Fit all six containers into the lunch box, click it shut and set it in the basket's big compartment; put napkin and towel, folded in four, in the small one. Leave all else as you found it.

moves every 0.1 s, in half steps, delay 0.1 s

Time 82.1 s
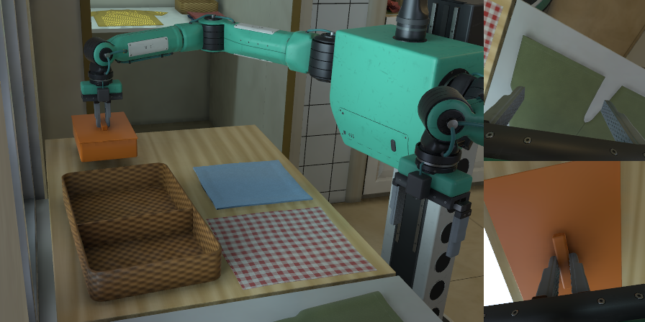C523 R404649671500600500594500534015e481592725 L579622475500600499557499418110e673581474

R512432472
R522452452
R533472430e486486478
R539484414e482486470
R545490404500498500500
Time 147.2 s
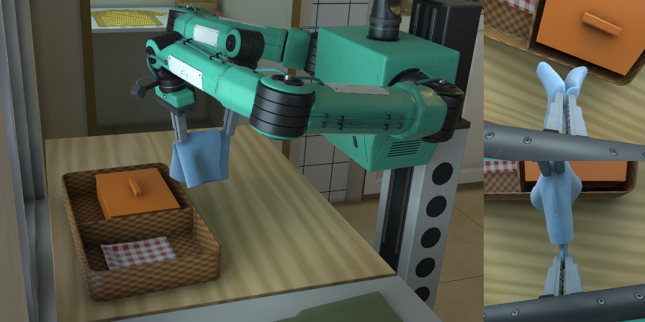C523 R493629596486599491445500583004e457581682 L467627582514599509445500583005e522579507

B520503526
B509501511
hold
hold
hold
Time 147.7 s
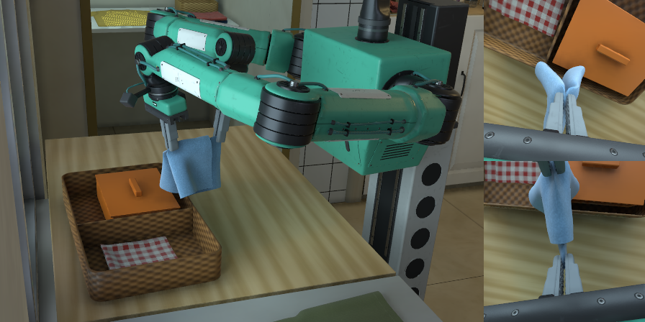C523 R491628589486598490441500581004e450581673 L466626574513599509441500581005e523579501

hold
hold
hold
hold
hold
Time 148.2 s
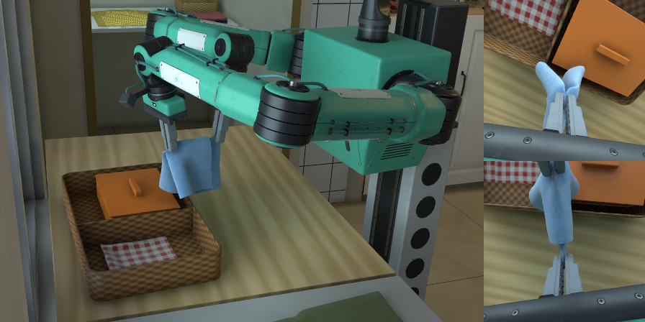C523 R490629589486599490441500581004e450581673 L465627574513599510441500581005e523579501

R500498498500498500500 L502498496500496500500
R496498490500484500500 L506500478500484500500
R494498484500472500500 L510500460500472500500
R490498478500466500500 L512498450500466500500
R488498476500462500500 L512496448500464500500
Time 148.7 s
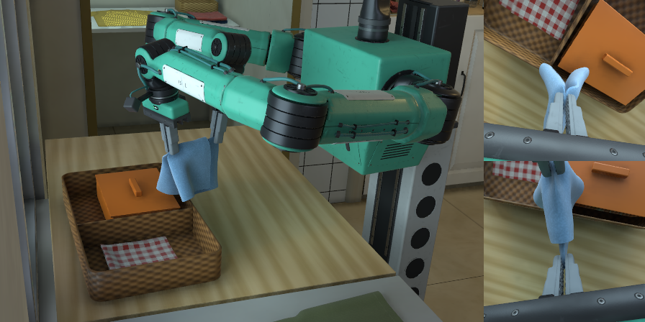C523 R489629585489599488427500569004e450582673 L467627566511599512427500569005e528580495

R488500476500462502500 L514498448500462500500e536494462
R486500476500462502500 L516498450500462500500
R484498474500462500500 L516496450500462500500
R484496474500464500500 L516498452500462500500
R484498472500464500500 L516498454500462500500
